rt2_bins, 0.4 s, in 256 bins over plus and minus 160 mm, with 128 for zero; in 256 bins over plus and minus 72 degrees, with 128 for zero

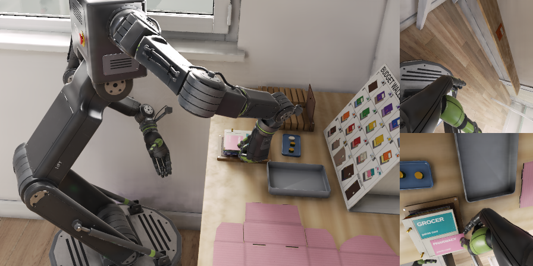R 316 -358 827, -26 82 -51, 0 -53 -85, 1, tips 15 36 124, 16 58 125, 6 44 71, -10 40 62, -22 39 56. L 175 -23 607, -40 -91 -8, -52 16 84, 96, tips 15 12 123, 21 -106 124, 4 -106 125, -13 -107 122, -28 -104 102. Base. Camera -338 -1427 1616, 37 78 -51, 91 -41 3

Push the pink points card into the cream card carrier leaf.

0 125 129 142 110 122 129 253 128 128 128 128 128 128 128 128 129 128 129 130 128 128 129 128 128 128 128 128 128 0 128 128 128 128 128 128 128 128 128 128 128 128 128 128 128 128 128 128
